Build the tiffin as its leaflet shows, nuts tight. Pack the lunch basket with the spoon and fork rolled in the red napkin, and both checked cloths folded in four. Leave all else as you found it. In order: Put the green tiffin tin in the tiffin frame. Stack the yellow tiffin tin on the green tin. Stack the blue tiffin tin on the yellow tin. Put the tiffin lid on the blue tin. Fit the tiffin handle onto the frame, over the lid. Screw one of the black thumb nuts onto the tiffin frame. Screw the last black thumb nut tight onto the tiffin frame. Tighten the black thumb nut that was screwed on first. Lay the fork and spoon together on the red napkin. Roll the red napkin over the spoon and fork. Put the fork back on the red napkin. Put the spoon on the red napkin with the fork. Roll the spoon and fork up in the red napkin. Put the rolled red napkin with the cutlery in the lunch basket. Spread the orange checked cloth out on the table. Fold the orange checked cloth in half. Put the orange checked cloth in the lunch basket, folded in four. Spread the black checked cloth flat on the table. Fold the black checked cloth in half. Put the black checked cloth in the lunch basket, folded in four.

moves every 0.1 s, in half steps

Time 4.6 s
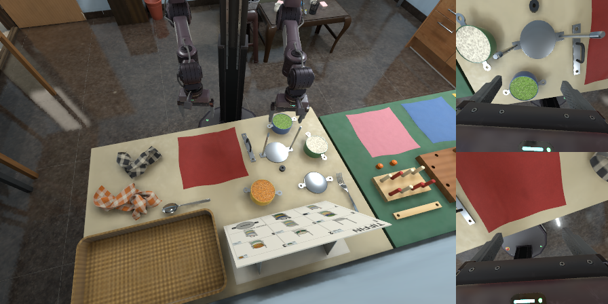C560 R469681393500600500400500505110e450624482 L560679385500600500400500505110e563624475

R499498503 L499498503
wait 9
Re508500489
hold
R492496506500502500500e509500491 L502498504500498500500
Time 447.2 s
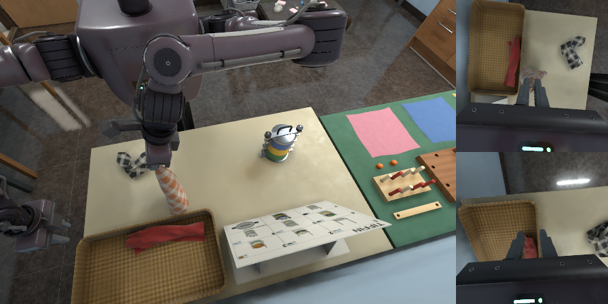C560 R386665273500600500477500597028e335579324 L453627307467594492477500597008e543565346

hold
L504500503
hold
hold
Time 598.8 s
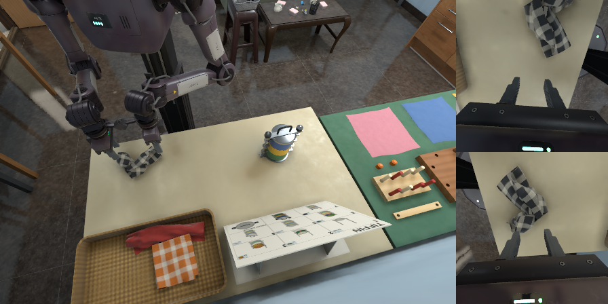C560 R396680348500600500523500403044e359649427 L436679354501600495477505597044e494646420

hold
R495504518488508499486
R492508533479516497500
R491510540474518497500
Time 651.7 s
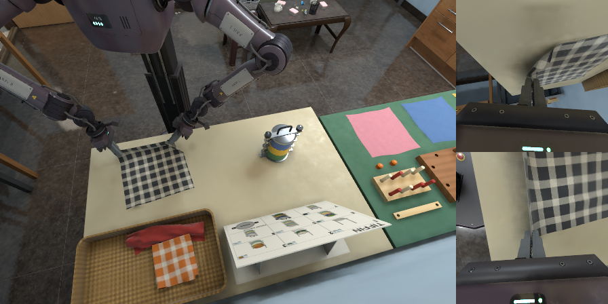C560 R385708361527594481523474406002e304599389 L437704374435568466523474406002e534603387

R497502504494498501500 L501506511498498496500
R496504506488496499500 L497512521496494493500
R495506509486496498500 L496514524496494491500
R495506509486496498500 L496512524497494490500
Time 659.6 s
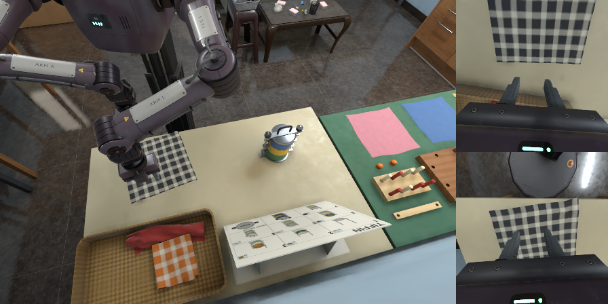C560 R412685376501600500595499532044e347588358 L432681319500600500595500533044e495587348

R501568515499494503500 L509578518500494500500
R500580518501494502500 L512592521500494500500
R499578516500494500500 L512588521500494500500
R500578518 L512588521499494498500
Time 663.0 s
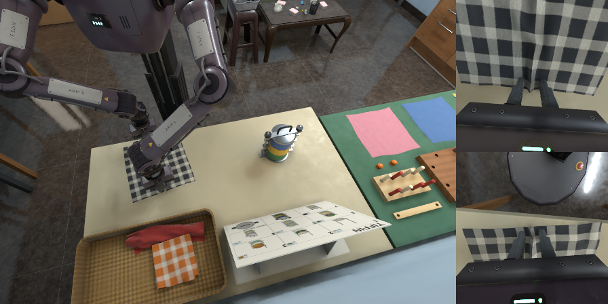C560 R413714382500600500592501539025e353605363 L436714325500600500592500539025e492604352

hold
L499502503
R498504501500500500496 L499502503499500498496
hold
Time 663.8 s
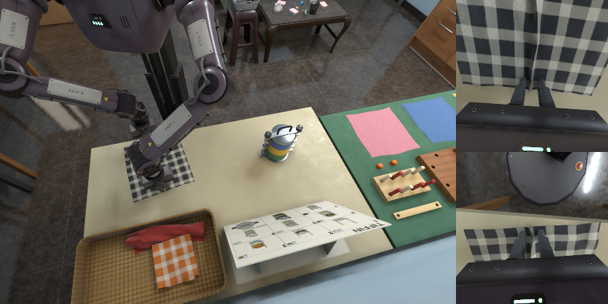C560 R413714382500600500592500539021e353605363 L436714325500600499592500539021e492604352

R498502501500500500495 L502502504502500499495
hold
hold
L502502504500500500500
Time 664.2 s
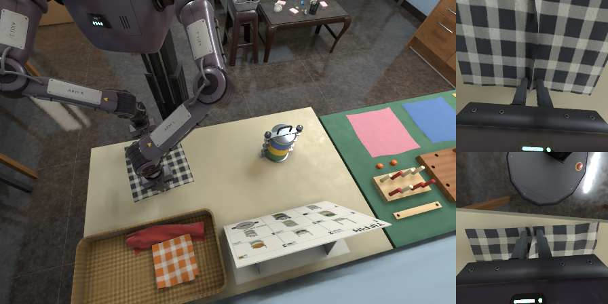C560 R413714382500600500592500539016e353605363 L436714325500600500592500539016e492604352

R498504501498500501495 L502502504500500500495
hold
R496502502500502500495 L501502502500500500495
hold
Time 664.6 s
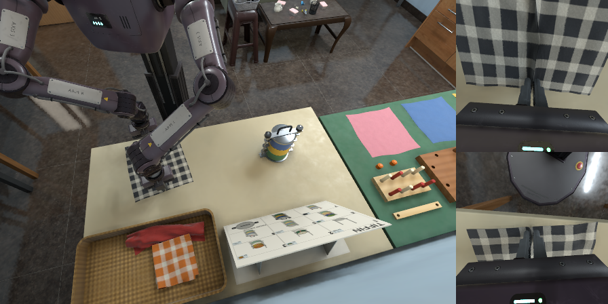C560 R413714382500600500592500539005e353605363 L436714325500600500592500539004e492604352

R498504501500500500503 L502502504502500499504
R498504501500500500495 L502502504502500499495
hold
hold
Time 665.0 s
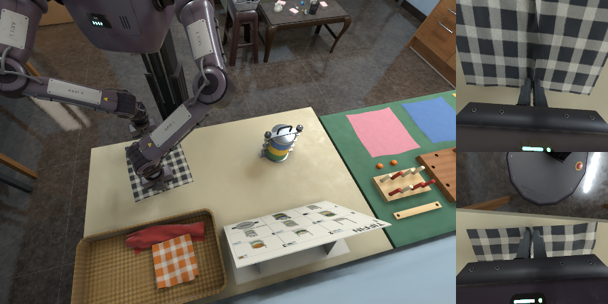C560 R413714382500600500592500539003e353605363 L436714325500600500592500539006e492604352

hold
hold
hold
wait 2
R498490501 L502490504
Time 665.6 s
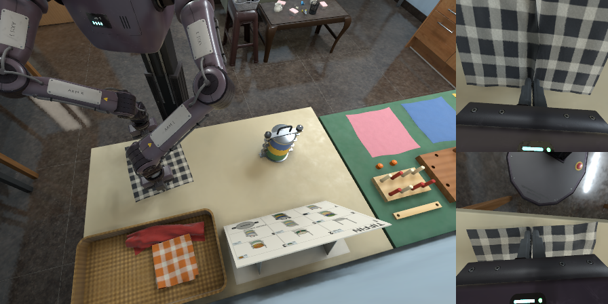C560 R412714382500600500592500539002e353605363 L436714326500600500592500539002e492604352

R498478501 L502478504e504484494
R500472500 L500470500
R501470502 L500468500
R499470503e500478491 L499470503
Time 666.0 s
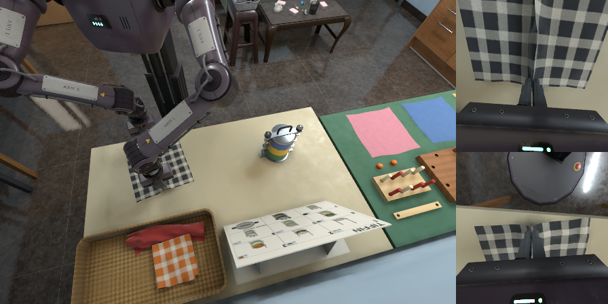C560 R413708381500600500592500539002e352602362 L436708325500600500592500539002e494600351

R499470503 L501470502
R501472502 L501470502
R502470499 L500468500
R509462500 L505462497500502500500
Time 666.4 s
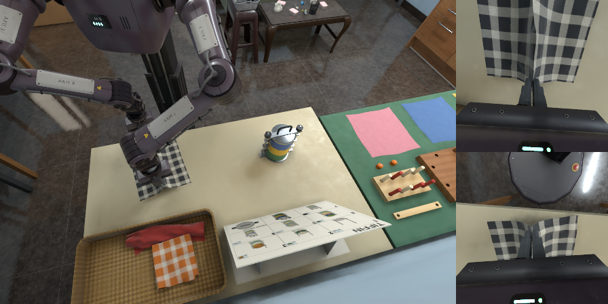C560 R413702381500600500592500539002e351598360 L437701325500600500592500539002e496597351

R516454501500502500500 L513454498
R521452501 L514452497500502500500
R522452500500504500500 L516452497500504500500
R522452500 L516450497
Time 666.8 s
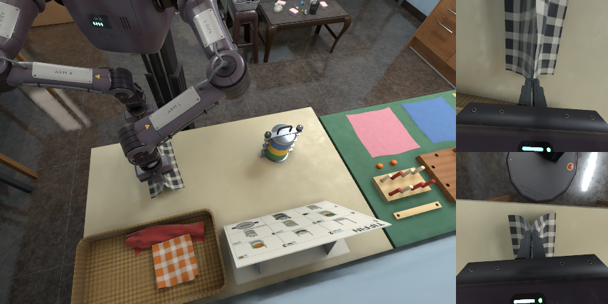C560 R418691381500600500593500536002e354594359 L440691324500600500593500536002e501592351

R522454500500502500500e526462489 L515452499500502500500
R529462506500502500500e539458489 L521462503499504498500
R537472511500504500500e542476495 L532472506
R541476511500504500500e548480498 L536476509500502500500
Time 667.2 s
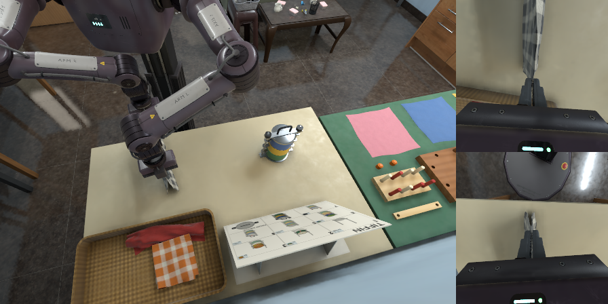C560 R425683382500600500594500534002e362587357 L446683324500600500594500535002e507587352

R541478511500504500500e551472499 L536476509500504500500
R541478511e547474501 L536476509500504500500
R537480511500502500500e538490504 L531478509
R521486507500502500500 L517486507
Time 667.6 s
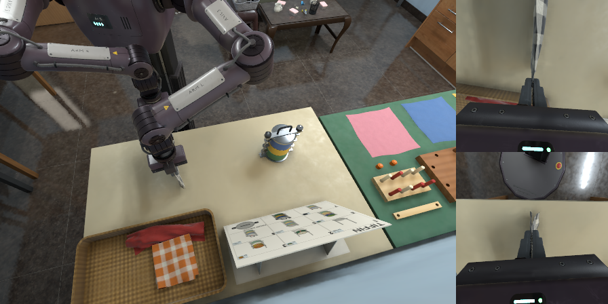C560 R434679384499600500595501533002e372582357 L454679326500600500594500533002e514584356

hold
hold
hold
L499498503500502500500
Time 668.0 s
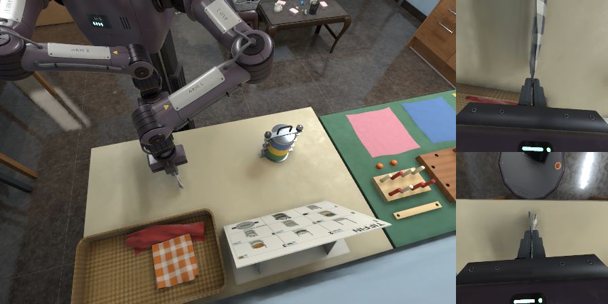C560 R434679383500600500595500532002e372582357 L454678326500600500595500533002e515584357

hold
hold
hold
hold
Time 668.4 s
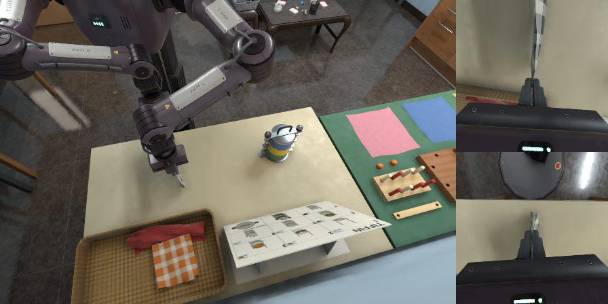C560 R434679384499600500595501532002e373582357 L454678326500600500595500532002e515584357

hold
hold
hold
hold
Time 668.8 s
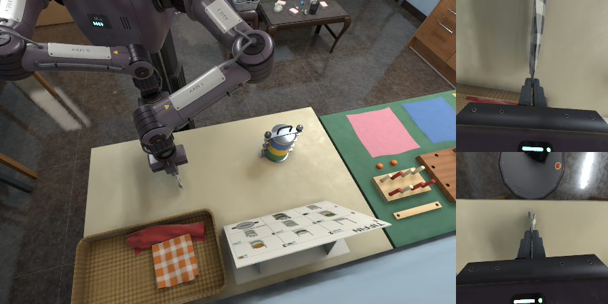C560 R434679384499600500595501532002e372582357 L454678326500600500595500532002e515584357

hold
hold
hold
hold
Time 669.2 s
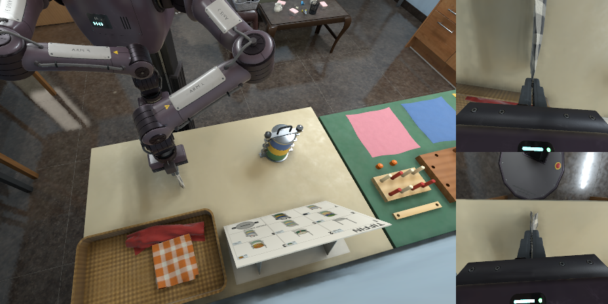C560 R434679384499600500595501532002e373582357 L454678326500600500595500532002e515584357

hold
hold
hold
hold
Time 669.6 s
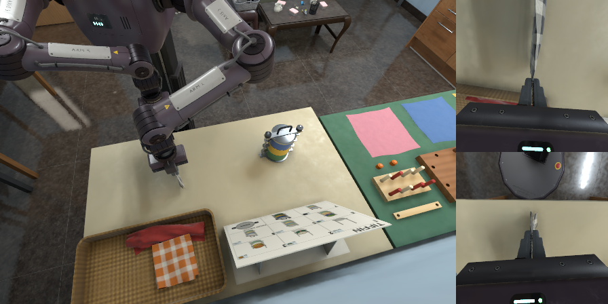C560 R434679384499600500595501532002e373582357 L454678326500600500595500532002e515584357

hold
hold
R494508501 L494508501
R488518499 L488518499
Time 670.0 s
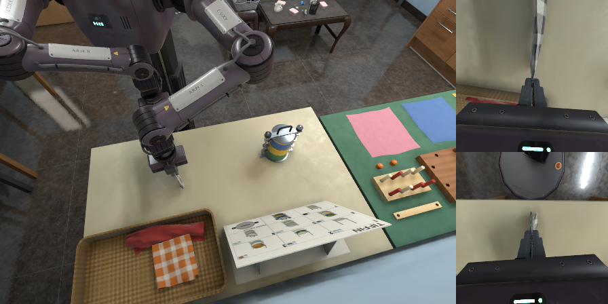C560 R434680383499600500595501532002e372582357 L453680326500600500595500532002e514584357

R486522498 L485522496
R483522497 L483522497
R478524495501500497500 L478524495499500498500
R472526494500500496500 L472524494500500496500
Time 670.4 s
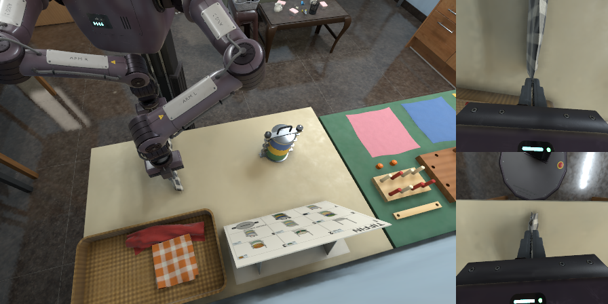C560 R430686382500600500595499532002e369585357 L449685324501600500595499532002e510587354

R467526492500502496500 L470526493
R467526492502500495500 L467526492500500496500
R467528492502500495500 L467528492500500496500
R467530492500500496500 L467530492502500495500
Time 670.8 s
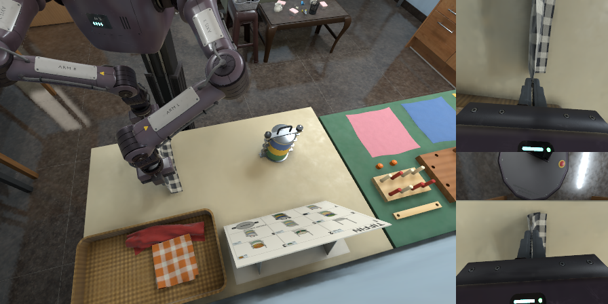C560 R422692380504600501595496532002e360587357 L442692322504600501595495532002e500591350

R466532490500500496500 L467530492
R466530490502500495500 L466528490501500497500
R464530491 L466530490500500496500
R464532491501500497500 L464530491500500496500
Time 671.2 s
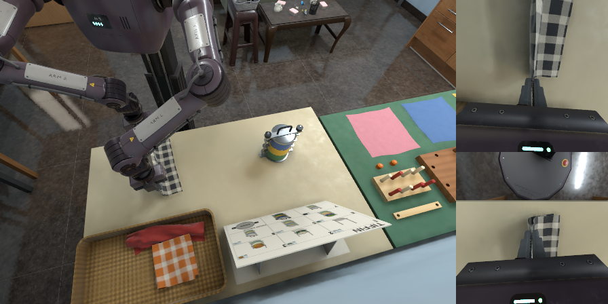C560 R415699377507600502594493532002e351589358 L435699319507600503594492532002e489595348

R466532490500500496500 L464530491500500496500
R466530490500500496500 L467530492
R470524493501500497500 L470524493501500497500
R477518494501500497500e471510510 L475518494
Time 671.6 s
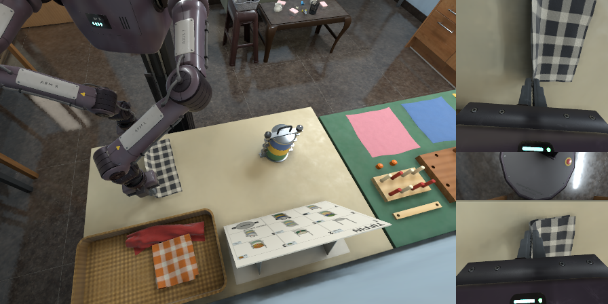C560 R408706375509600503594490532002e344591360 L427706317510599504594489532002e477599348

R478516495e467518514 L478516495
R478518495e469516513 L479516495499500498500
R477518494501502497500e478510511 L479516495
R479516493e471514514 L479516495
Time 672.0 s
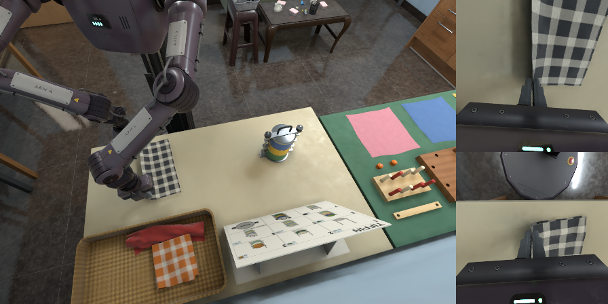C560 R403710373511599503594489532002e338594362 L423710315511599504594489532002e468602349

R479516495e467522519 L478516495
R479516495e474516515 L478514495499500498500
R487510497 L488508499
L498502501
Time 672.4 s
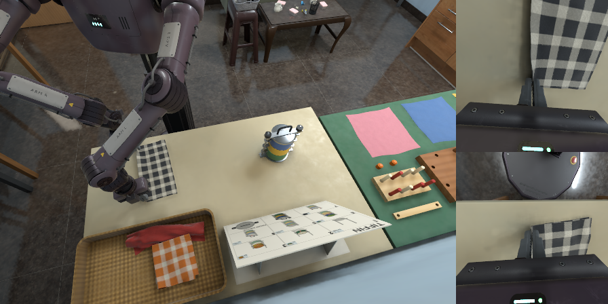C560 R399713372511599504594488532002e333598366 L419713314512599503594488532002e460604350

R501500502500500500500
hold
L502498504
R501498502
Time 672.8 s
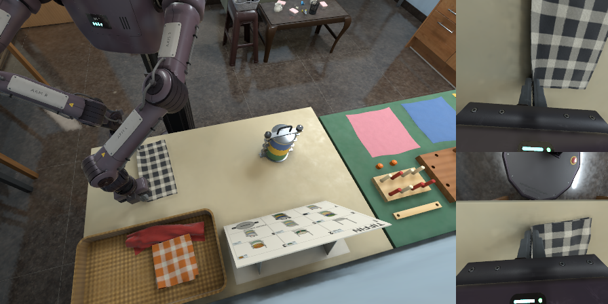C560 R399713372511599504594488532002e332598366 L419713314512599503594488532002e460604350

L502498504
hold
L504498503
hold
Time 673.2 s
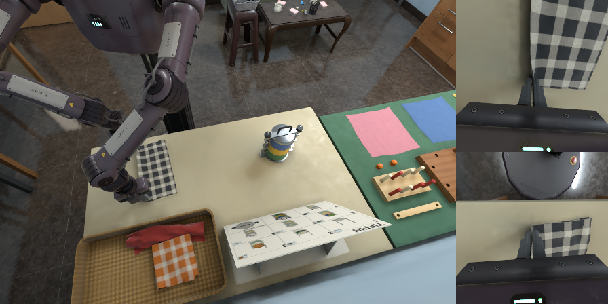C560 R400712372511599504594488532002e332598366 L419713314512599503594488532002e460604350

hold
hold
R501500502500500500514 L502498504502500499514
hold
hold
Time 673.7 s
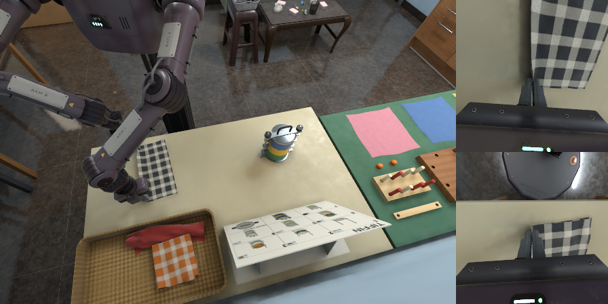C560 R400713372511599504594488532002e333598366 L419713314512599504594487532002e460604350

hold
hold
hold
hold
hold
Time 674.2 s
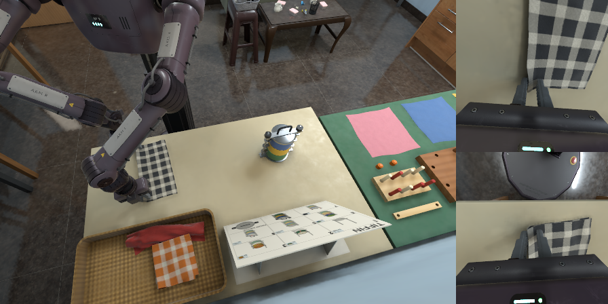C560 R400713372511599504594488532016e333598366 L419713314512599504594487532016e460604351

R487498497 L487498497
R476498492 L477498494
R471498490e471500514 L470498493
R472496494500500500504e465504519 L472494494498502501504
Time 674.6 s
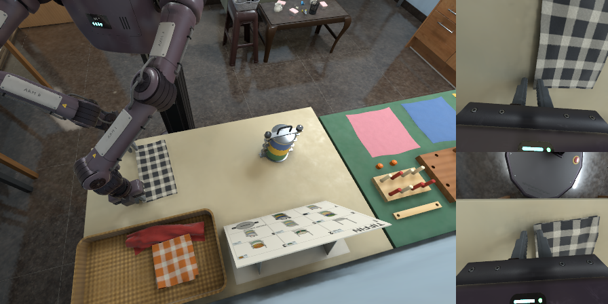C560 R395712370511599504594488532016e328597367 L414713312512599504594487532016e452605353

R481478498e470492512 L483474497
R496458500 L498456501
R503450501500500500500 L506448504
R504452500500502500528 L509450505501498502528
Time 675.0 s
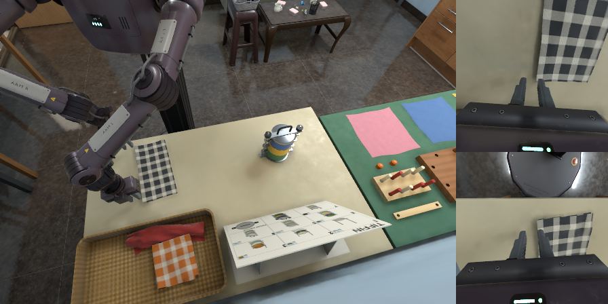C560 R393704370512599504594488531027e323594369 L413704312512599503594488532027e455601350

R502466495501510502500 L515464513501488502500
R498480492502520504500 L525480523499478503500
R500486487500524504500 L529488528496476502500e556494490
R502488486500526504500 L528488526497474504500
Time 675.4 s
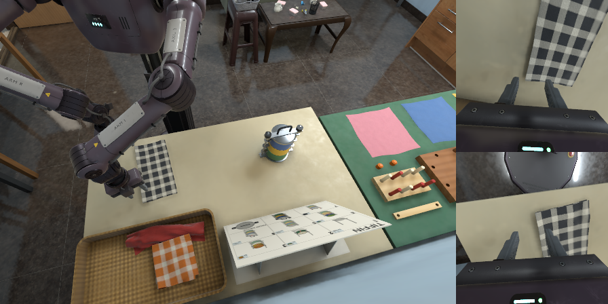C560 R393699367510599502598490517048e322591369 L417699316509600503588490546048e467598347

R500488487500526504500 L530486525497474504500
R498488487500526504500 L531486527497476504500
R498488487500524504500 L528488526497476504500
R500488487500524504500 L528488526499474503500
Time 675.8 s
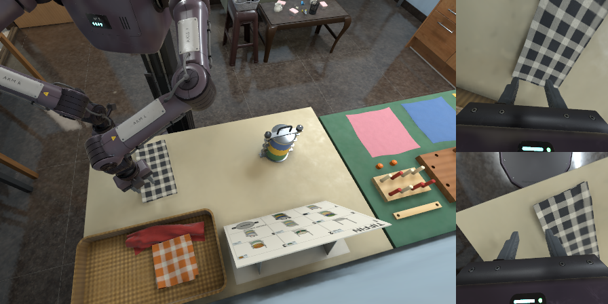C560 R392697364507600501600493497048e323591369 L424697321506600503578494563048e480598347

R500488487500526504500 L527488527499474503500e539492503
R498488487500526504500 L528488526497476504500e538484501
R498488487500524504500 L528488526497476504500e540490505
R498488487500524504500 L528488526499474503500
